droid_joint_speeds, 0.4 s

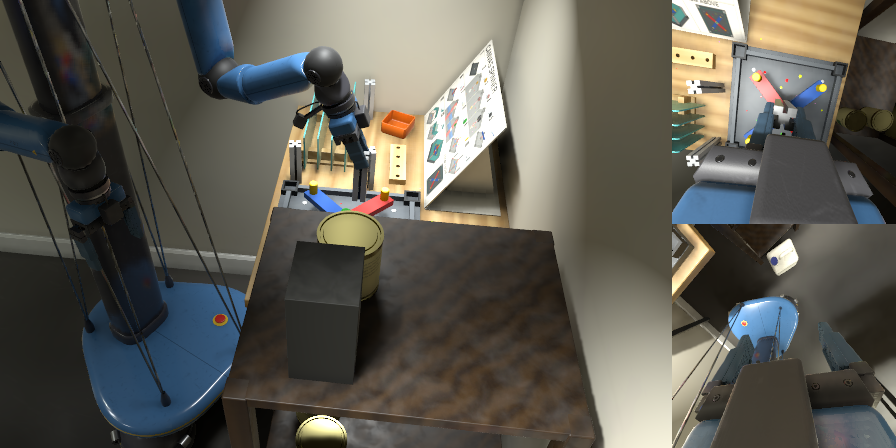R joints 0 -39 142 0 -95 0, 233 -215 190, 14 0 -99, 0 -100 0, 94. L joints -4 4 116 -11 -101 26, 510 230 247, 33 17 -93, 44 -90 -1, 29. Torso joints 818. Base. Camera 1025 -688 1043, -39 62 -69, 84 55 2

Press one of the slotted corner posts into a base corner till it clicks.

[0.00, 0.00, 0.00, 0.00, 0.00, 0.00, 0.00, -0.19, 0.53, -0.74, -0.05, 0.17, 0.22, 0.80, 0.000, 0.000, 0.000, 0.000]
